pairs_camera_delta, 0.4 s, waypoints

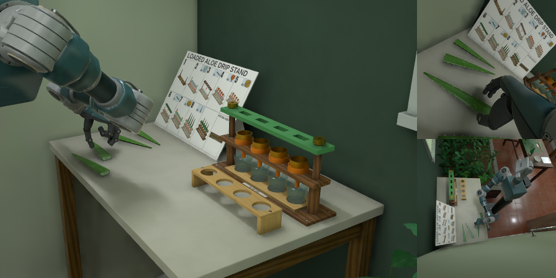R -338 10 1538, 0 94 34, 87 -16 46, 44, tips 15 17 124, 24 76 125, 6 76 125, -10 40 66, -21 39 60. Base. Camera 595, 1 -94 -35

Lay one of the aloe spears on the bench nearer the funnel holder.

position x=-1 y=+26 z=+11 grip=+1 thumb thumb_x=+0 thumb_y=+0 thumb_z=+0 index index_x=+0 index_y=+1 index_z=+0 middle middle_x=+0 middle_y=+0 middle_z=+0 ring ring_x=+0 ring_y=+0 ring_z=-1 little little_x=+1 little_y=+0 little_z=-1 | base forward=+0 left=+0 turn_left=+0.0
